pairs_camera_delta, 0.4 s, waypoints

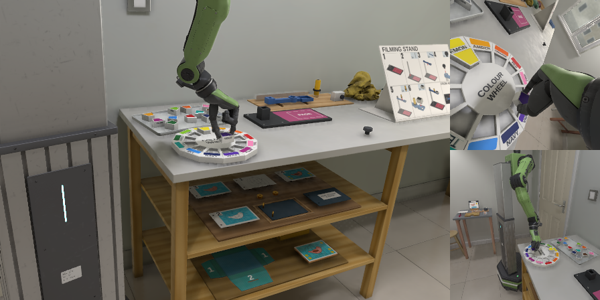R 1 -51 1231, 7 99 16, 85 -14 50, 17, tips 15 25 124, 15 67 125, 6 45 62, -10 43 56. Base. Camera 488, 6 -92 -38

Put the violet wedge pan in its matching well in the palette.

position x=+6 y=+7 z=-12 rotation rx=+0.7 ry=+4.2 rz=+1.0 grip=-15 thumb thumb_x=+0 thumb_y=+14 thumb_z=-3 index index_x=+2 index_y=-14 index_z=-4 middle middle_x=+0 middle_y=+0 middle_z=+0 ring ring_x=+0 ring_y=-1 ring_z=+0 | base forward=+0 left=+0 turn_left=+0.0
